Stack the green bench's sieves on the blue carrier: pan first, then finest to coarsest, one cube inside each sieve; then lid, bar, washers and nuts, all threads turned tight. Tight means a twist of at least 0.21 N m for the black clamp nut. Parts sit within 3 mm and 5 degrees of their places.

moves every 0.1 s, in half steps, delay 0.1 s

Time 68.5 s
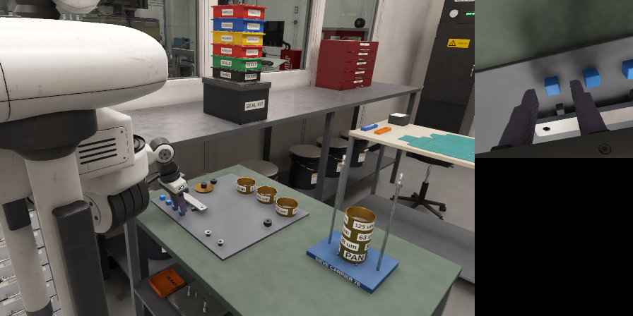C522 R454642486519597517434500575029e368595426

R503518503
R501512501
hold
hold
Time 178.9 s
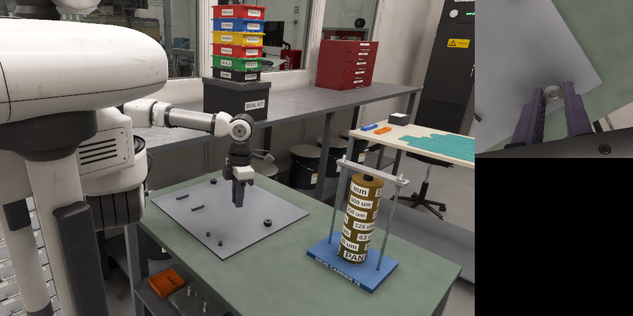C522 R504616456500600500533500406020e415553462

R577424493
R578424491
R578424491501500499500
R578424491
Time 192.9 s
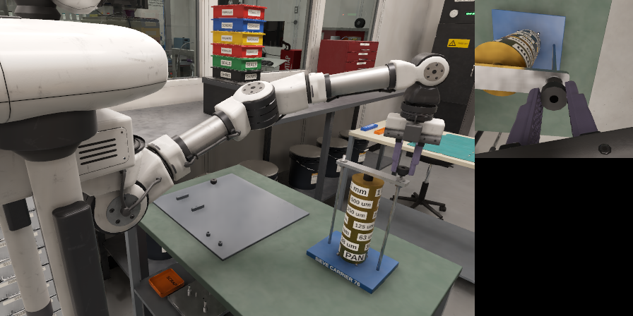C522 R597574421500600500588500452025e510538427

R500510500
hold
hold
R500504500501546501500
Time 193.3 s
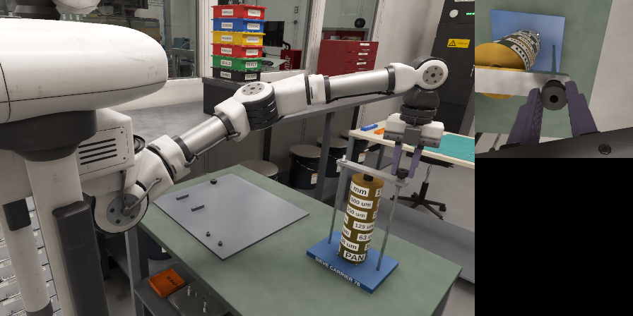C522 R598575421501600500588499452025e510539428

R500504500501594501500
R500504500501616501500
R499504501501618501500
R499504501501618501500
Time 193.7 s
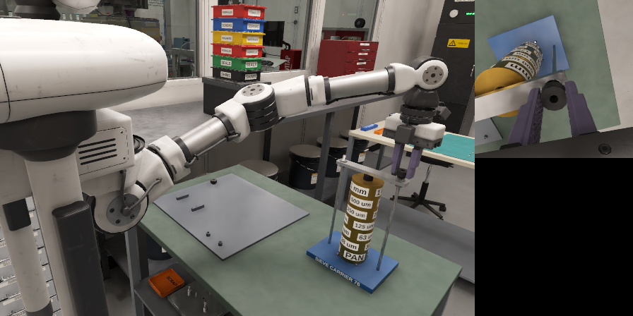C522 R598575421501600500552500415025e510540428

R499504501501620501500
R499504501503620503500
R499504501503618503500
R499504501503618500500
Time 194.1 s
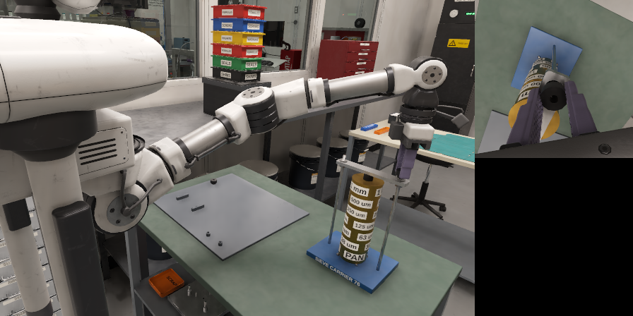C522 R598575421501600499471500404025e511541429

R499504501503618500500
R499502501504620502500
R499502501504620502500
R500502503503618500500
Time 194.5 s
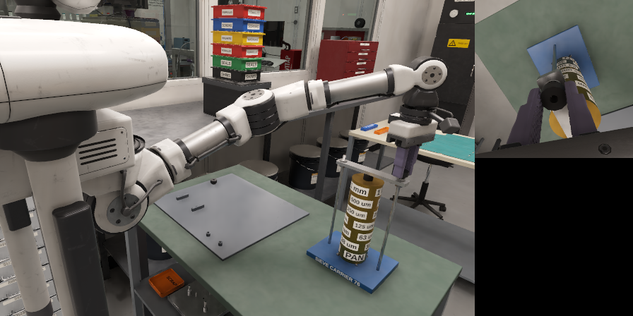C522 R598575421501600499409500458025e511543429

R500502503501618501500
R500502503503618500500
R501502501503618500500
R501502501503618500500
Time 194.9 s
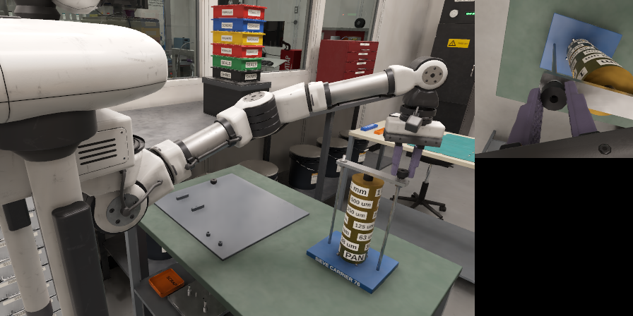C522 R597575421501600499408501540025e511544429

R501502501503618500500
R501502501503616500500
R501502501503608500500
R501502501503570500500
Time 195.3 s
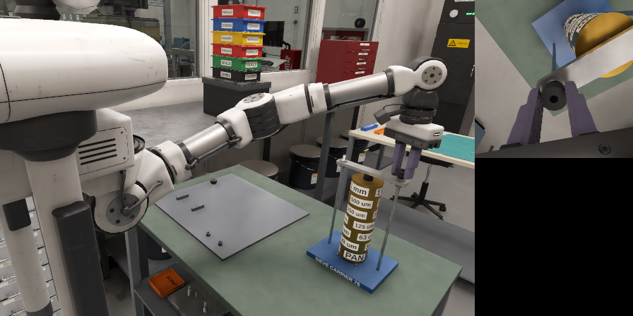C522 R597575421501600499469501595025e512545429

R501502501503530500500
hold
hold
R501502501503498500511
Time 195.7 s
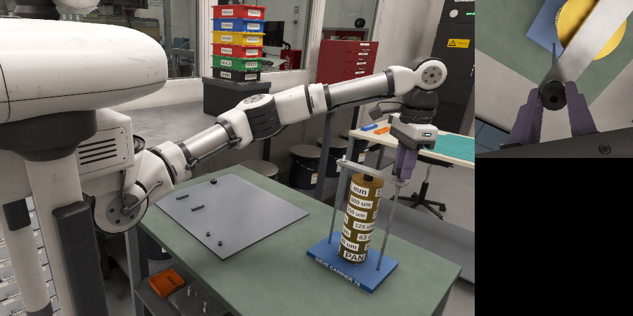C522 R597575421500600499501501600025e512545429

hold
hold
hold
R499500499500494500500
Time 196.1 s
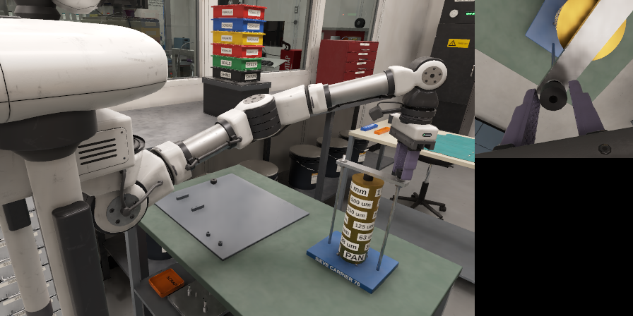C522 R598576422500600500500500600036e512545429

R499500499500454500500
R500500500500410500500
R500500500500388500500
R500500500499384499500
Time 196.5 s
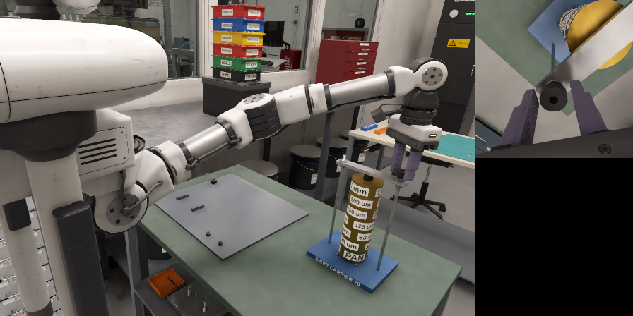C522 R597576421500600500469500595036e512545429

R500500500499382499500
R500500500499382499500
R500500500500384500500
R500500500500384500500
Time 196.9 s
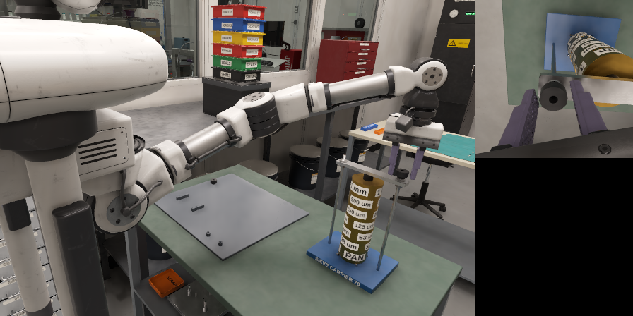C522 R597576421500600500408500540036e511544429

R500498500499382499500
R500500500499382499500
R500500500499382499500
R500500500500384500500
